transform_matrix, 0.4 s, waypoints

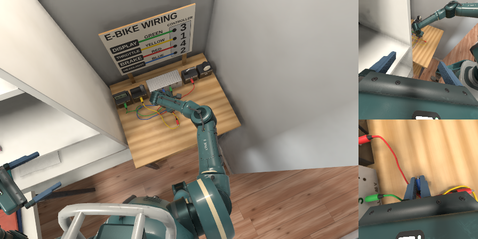R 544 -312 838, -3 -54 -84, -100 5 0, 11. L 336 213 1252, 34 -75 -56, -94 -33 -13, 110. Base. Camera 159 -172 1836, 29 -10 -95, -37 -93 -1
right matrix: -0.038 -0.999 -0.028 0.544 -0.838 0.047 -0.544 -0.312 0.545 0.003 -0.839 0.838; gripper: 0.011
left matrix: 0.090 -0.936 0.341 0.336 -0.571 -0.329 -0.752 0.213 0.816 -0.127 -0.564 1.252; gripper: 0.110
base: 0.000 0.000 0.000

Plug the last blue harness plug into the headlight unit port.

right matrix: -0.053 -0.998 -0.044 0.517 -0.826 0.068 -0.560 -0.387 0.562 0.007 -0.827 0.840; gripper: 0.000
left matrix: 0.090 -0.936 0.341 0.336 -0.571 -0.329 -0.752 0.212 0.816 -0.127 -0.564 1.252
